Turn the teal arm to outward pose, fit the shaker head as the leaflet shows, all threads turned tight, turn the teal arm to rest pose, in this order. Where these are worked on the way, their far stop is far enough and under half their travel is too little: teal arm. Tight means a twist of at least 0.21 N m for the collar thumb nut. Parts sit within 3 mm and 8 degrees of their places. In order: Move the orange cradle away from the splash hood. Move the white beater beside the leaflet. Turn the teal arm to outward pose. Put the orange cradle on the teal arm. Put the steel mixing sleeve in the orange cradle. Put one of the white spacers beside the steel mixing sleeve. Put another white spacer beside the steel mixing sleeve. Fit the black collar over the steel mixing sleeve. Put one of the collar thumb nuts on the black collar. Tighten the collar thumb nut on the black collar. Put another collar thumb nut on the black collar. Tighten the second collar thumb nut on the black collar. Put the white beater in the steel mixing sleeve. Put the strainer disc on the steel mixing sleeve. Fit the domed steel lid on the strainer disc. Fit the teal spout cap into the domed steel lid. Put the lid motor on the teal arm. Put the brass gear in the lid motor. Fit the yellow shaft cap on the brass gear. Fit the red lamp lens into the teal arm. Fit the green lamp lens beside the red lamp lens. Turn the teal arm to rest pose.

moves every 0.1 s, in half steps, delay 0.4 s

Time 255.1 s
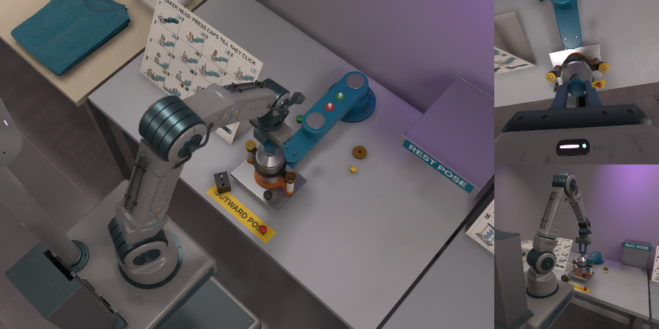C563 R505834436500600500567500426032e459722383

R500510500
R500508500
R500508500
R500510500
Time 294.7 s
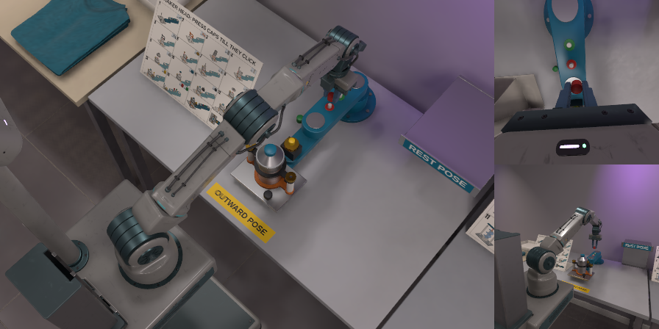C563 R549840480499600499574500433021e494761414

R502528501
R501516498
R500504500
hold
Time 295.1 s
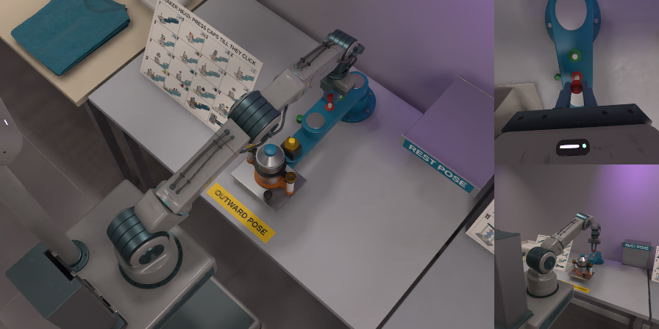C563 R550850485500600500574500433021e495770419

hold
hold
R501502498
R501504498
R501506498
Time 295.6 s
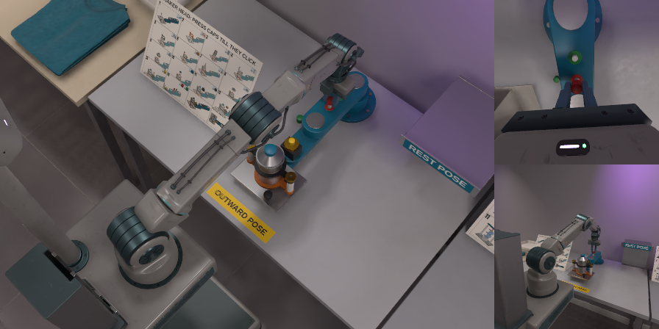C563 R550853485500600500574500433021e496772420

R500506500
R500508500
R500510500
R500510500
R500510500
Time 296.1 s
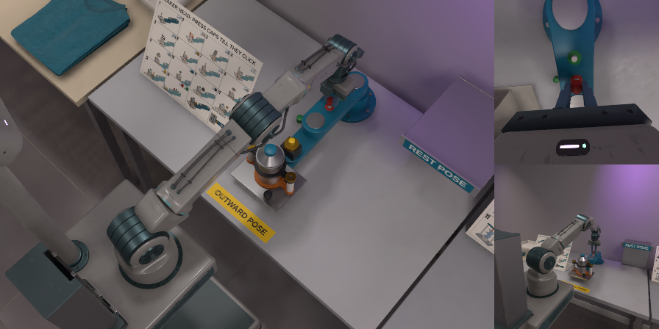C563 R550854485500600500574500433021e496773420

R500512500
R500514500
R500512500
R500510500
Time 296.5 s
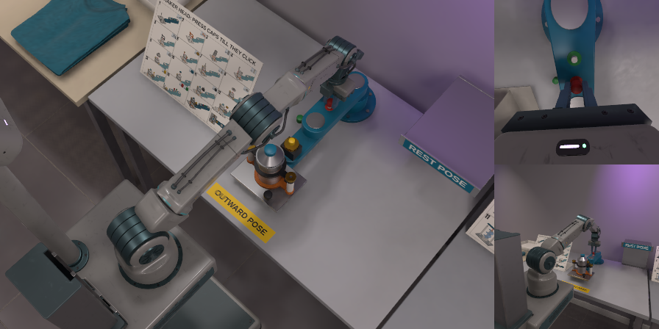C563 R550856485500600500574500433021e496773420

R500510500
R500514500
R500520500
R500502500
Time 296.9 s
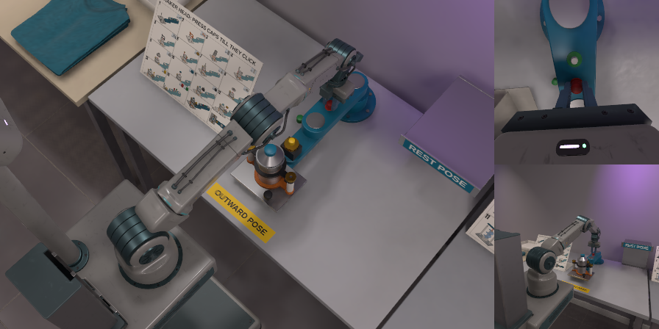C563 R550858485500600500574500433021e497774420

hold
hold
hold
hold
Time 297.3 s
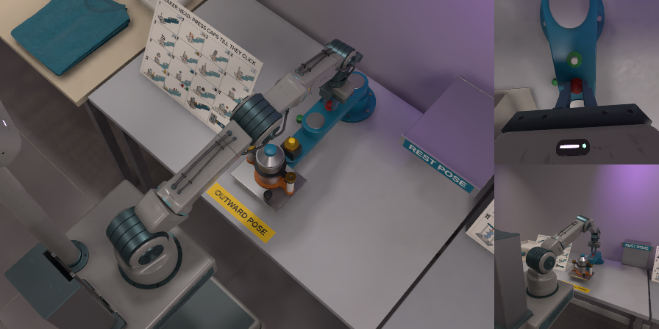C563 R550859485500600500574500433021e497775420

hold
R500500500500500500513
hold
hold
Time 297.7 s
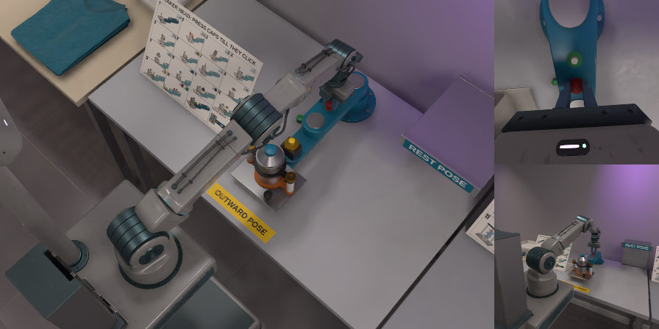C563 R550859485500600500574500433021e497774420

hold
R500492500
R500480500
R500468500
R500466500
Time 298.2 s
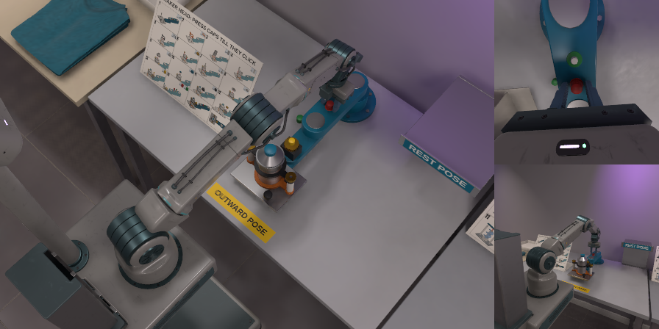C563 R550859485500600500574500433034e497774420

R500460500
R500448500
R500448500
R500468500
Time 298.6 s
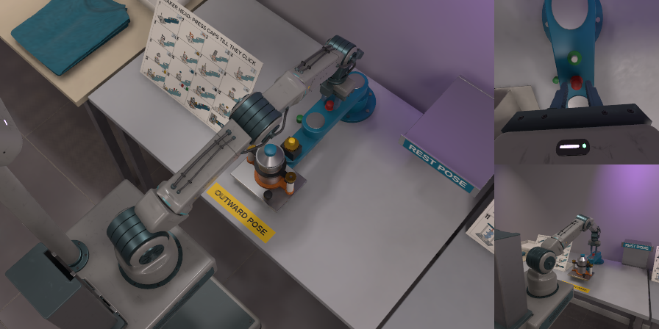C563 R550854485500600500574500433034e496773420

R500494500
R500514500
R500518500
R500512500
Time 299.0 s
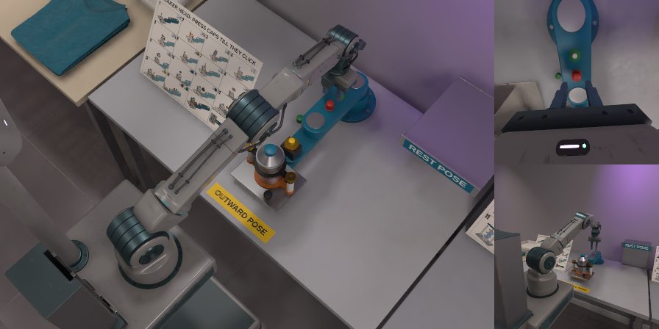C563 R550844485500600500574500433034e495769419

hold
hold
hold
B503500500
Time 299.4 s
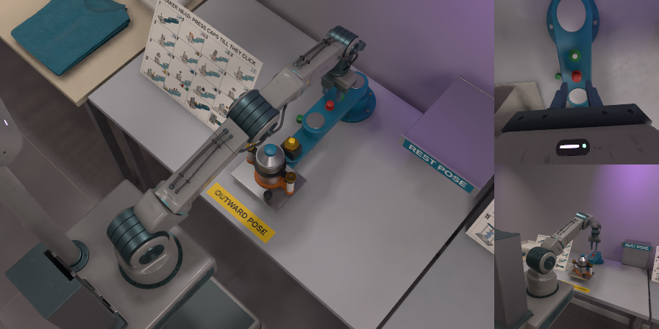C563 R550846485500600500574500433034e495770419

B514500500
B530500500
B545500500
B552500500
B552500501
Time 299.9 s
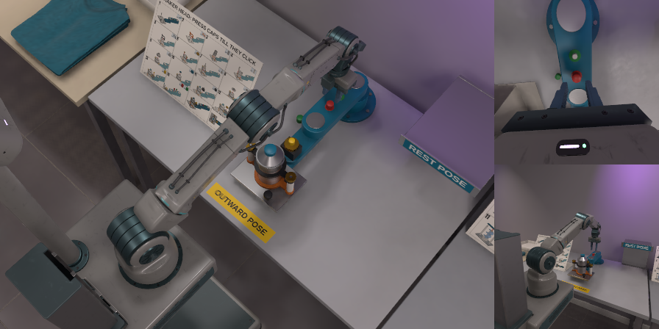C563 R550846485500600500574500433034e495770420

B545500501
B532500500
B516500500
hold
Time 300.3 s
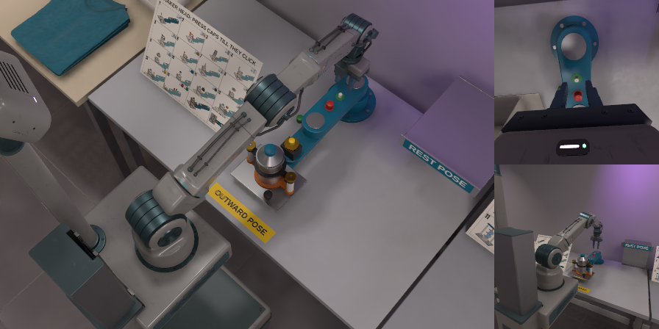C563 R562847498500600500574500433034e507770432

hold
hold
hold
hold
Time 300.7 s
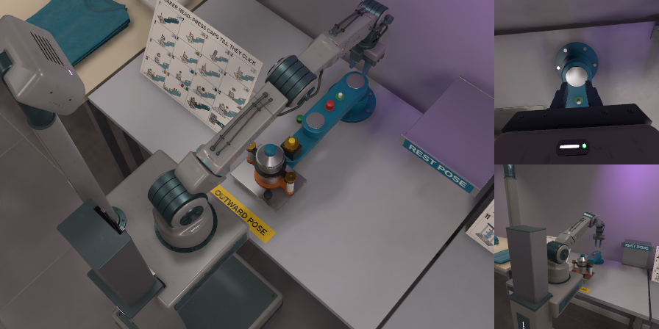C563 R572847509499600500574500433034e516770443

hold
R498484499500498500500
R492468497500494500500
R478470493499482502500
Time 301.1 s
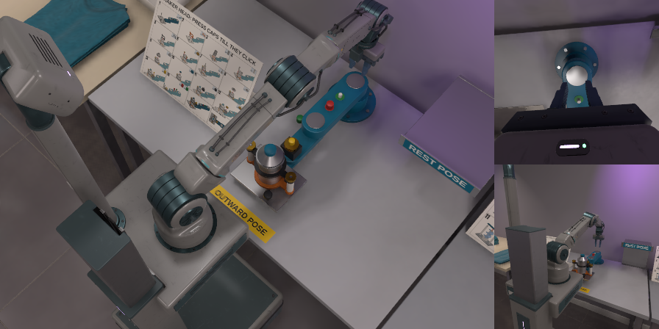C563 R571847508500600500574500433034e516770443

R466484490496472502508
R462500489496466502500
R460510488498464503500
R459514486496464502500
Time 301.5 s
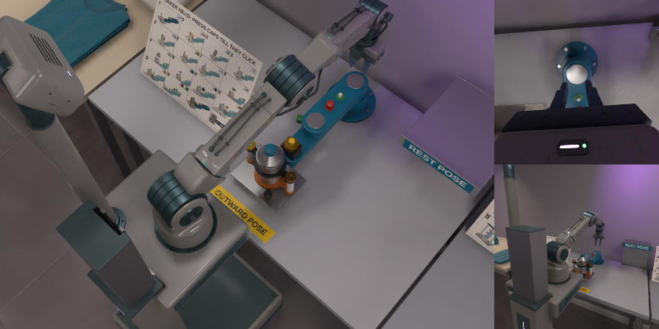C563 R571843508500600500576500434034e515768442

R458516487496462502500
R457516489496462502500
R460516488497464501500
R461516487497464501500
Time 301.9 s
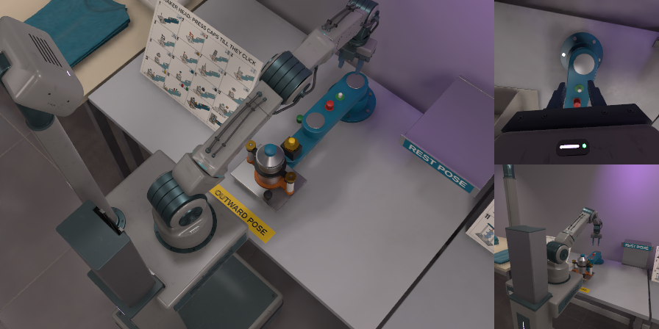C563 R563842506499600497589500454042e513761439

R459514486497464501500
R459516486496464502500
R460516488494464501500
R460516488496464500500
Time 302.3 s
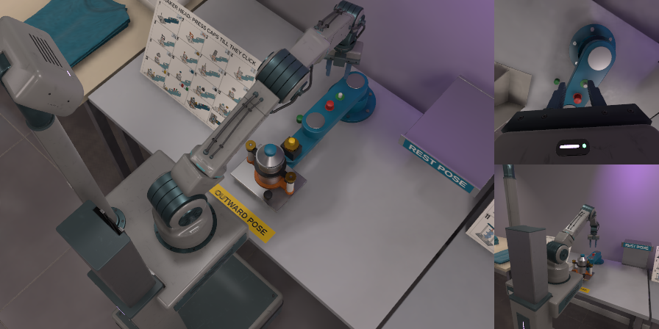C563 R554846503499600495598500480042e511756437

R460516488496464500500
R461516487497464501500
R460520488497464501500
R461528487497464498500
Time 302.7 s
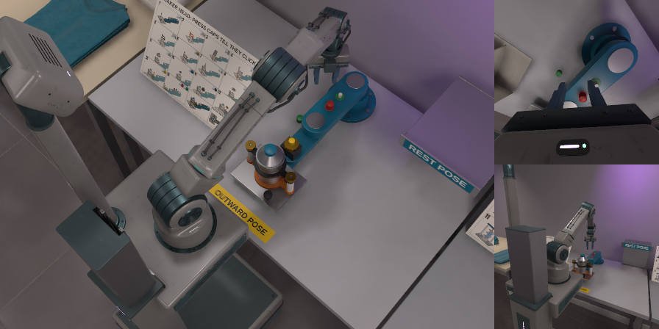C563 R547849500500600492600500504042e509752435

R463536488497464498500
R467550486497468501500
R472562484497472501500e512516508
R483566486498478499500
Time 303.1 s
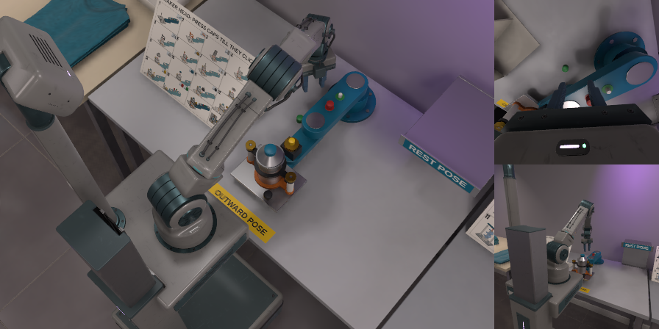C563 R537853497504599490594500534042e506749434

R490564489498486499500
R498550492
R500532496
R502514497
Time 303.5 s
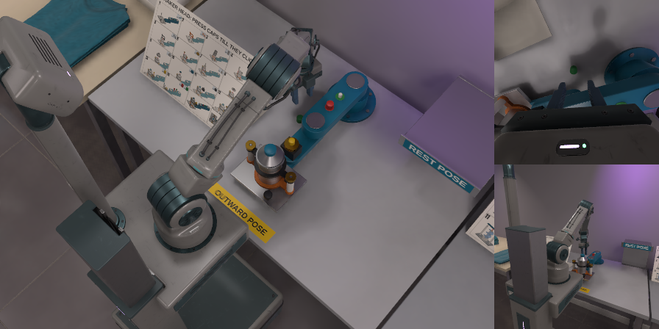C563 R530864494507599489583500556042e507750435

hold
R500500500
hold
R500502500502498501500
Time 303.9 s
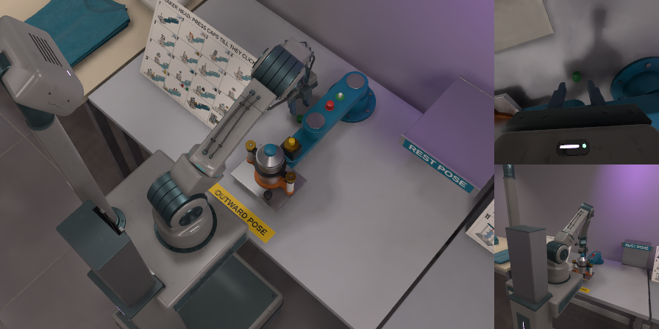C563 R529875492508599489579500561042e509755438

R501508498505492503500
R503514495510486507500
R504522493512480510500
R504528493512478510500
R504538498509484508500
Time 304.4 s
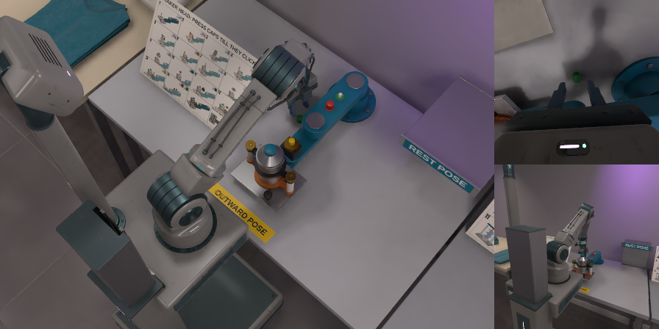C563 R529875492508599489579500562042e509755438

R501542498506492506500
R500534500
R501522498
R500510500
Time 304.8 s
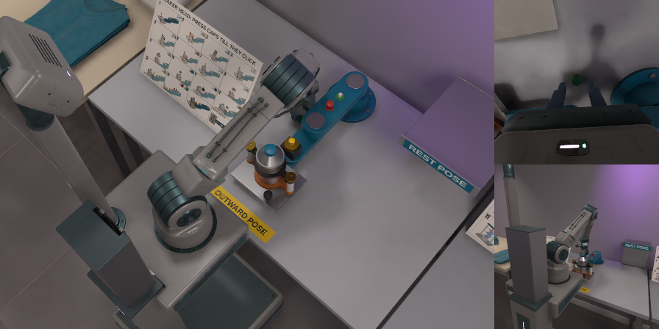C563 R530880491503600498570500572042e515758433

hold
R500500500
R500500500500500500460
R500500500500500500460
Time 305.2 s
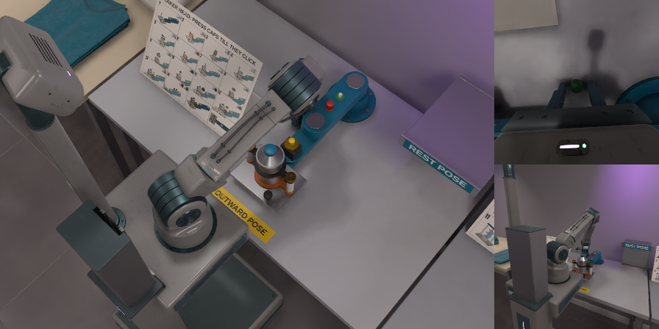C563 R530887491500600500567500574042e518763434

R500500500500500500466
hold
hold
hold
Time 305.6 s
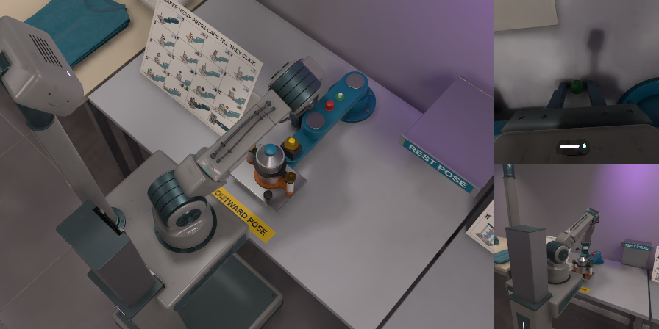C563 R530888491500600500567500574034e518763434

R500480500
R500458500
R498428499
R500406500
R503392499500502500500
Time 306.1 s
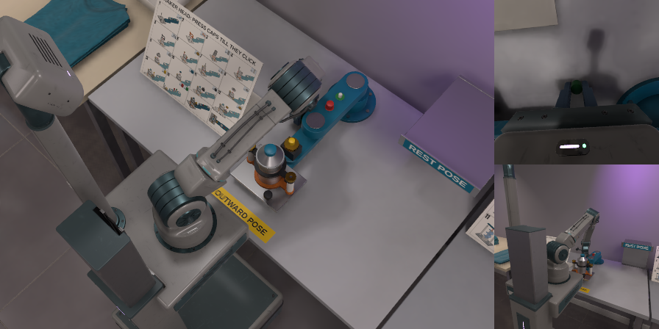C563 R530887491500600500567500574021e518763434

R509392501500506500500
R524406504499516502500
R540422504499528502500e494482477
R552446505500536500500
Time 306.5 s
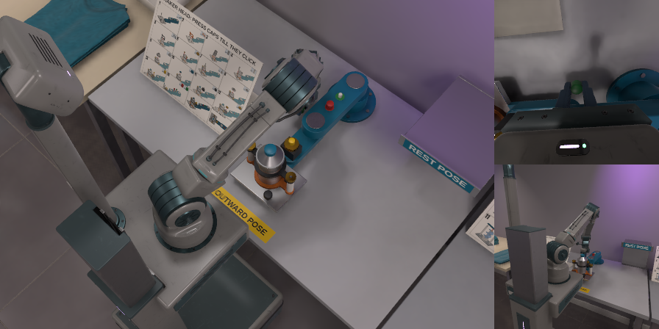C563 R530870491501600500567499574021e515754429

R554466504500538500500
R553482506500538500500
R555490507500538500500
R556492505500538500500
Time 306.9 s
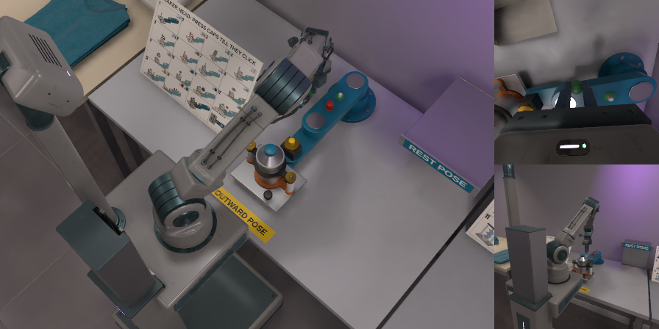C563 R536851492500600500578500563021e511746422

R554494504501538498500
R550508504501534498500
R543524504500528500500
R527530503500518500500
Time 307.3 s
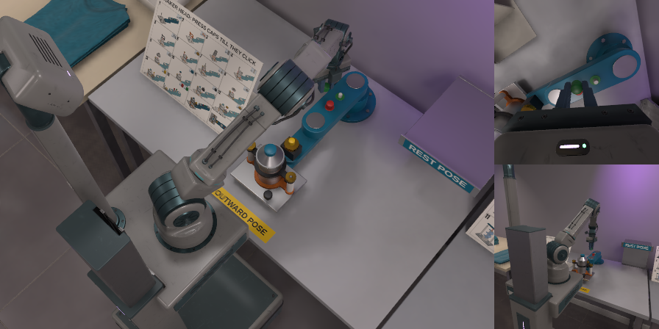C563 R548847493500600500592500538021e512748423

R511528502
R502516501
hold
hold
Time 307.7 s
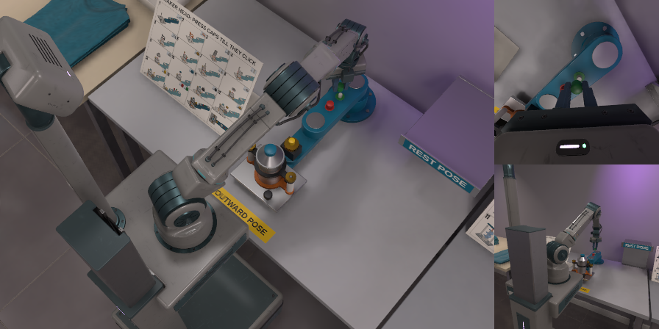C563 R558850494500600500599500516021e515753426

hold
R500498500500502500500
hold
hold
hold
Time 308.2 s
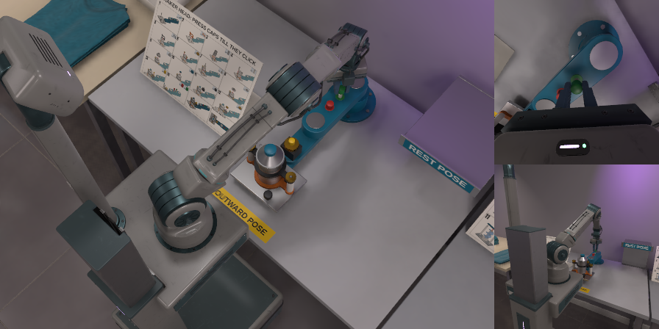C563 R559853494500600500599500514021e517755427

R501502498
R501506498
R501508498
R501508498
R500510500
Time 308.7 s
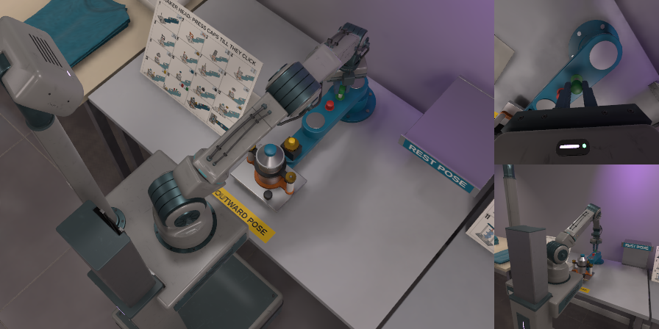C563 R559853494500600500599500513021e517755427

R498510499
R498510499
R500510500
R500512500
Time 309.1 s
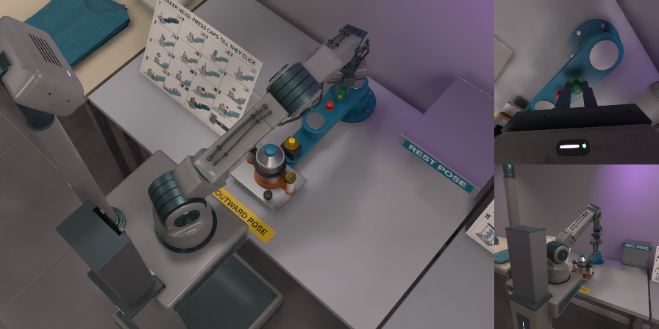C563 R559855494500600500599500513021e517756427

R500512500
R500510500
R500510500
R500512500
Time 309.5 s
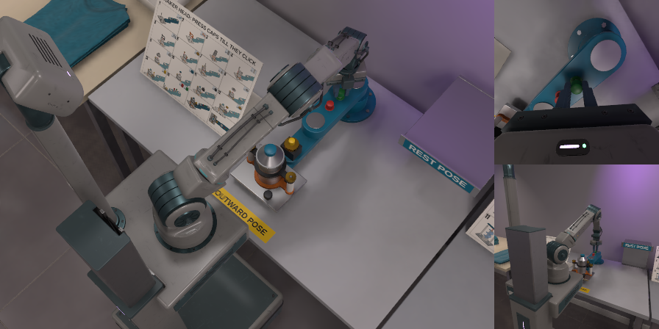C563 R559857494500600500599500513021e517757428

R500512500
R500516500
R500500500
R500500500
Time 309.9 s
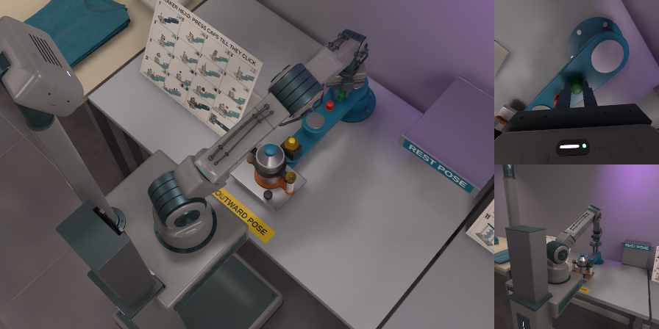C563 R559859494500600500599500513021e518758428

hold
hold
hold
hold
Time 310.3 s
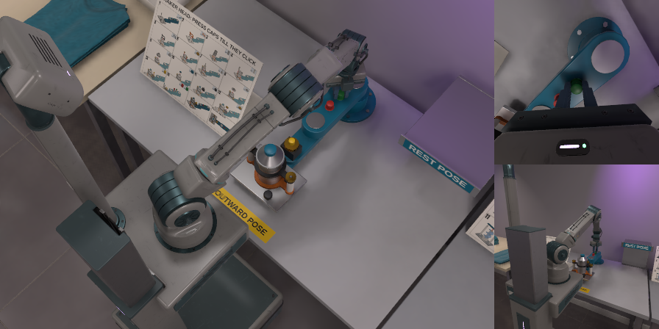C563 R559859494500600500599500513021e518758429

R500498500500500500513
hold
hold
R500500500
R500494500
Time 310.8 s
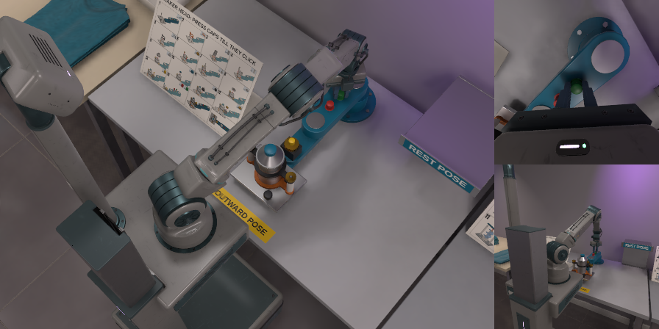C563 R559859494500600500599500513021e518758429

R500480500
R500466500
R498462499
R496462495500508500500
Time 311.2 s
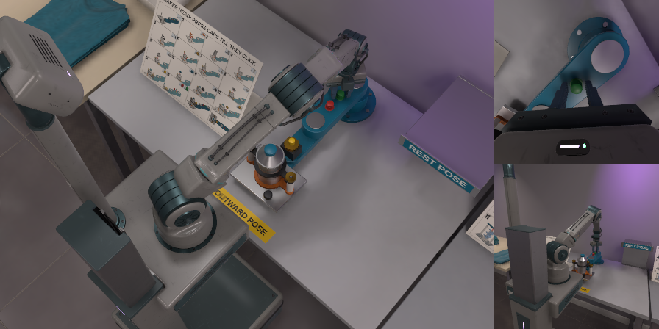C563 R559859494500600500599500513034e518758429

R492460490500522500500
R487466487500534500540
R485478486498538499540
R485488486498538499540
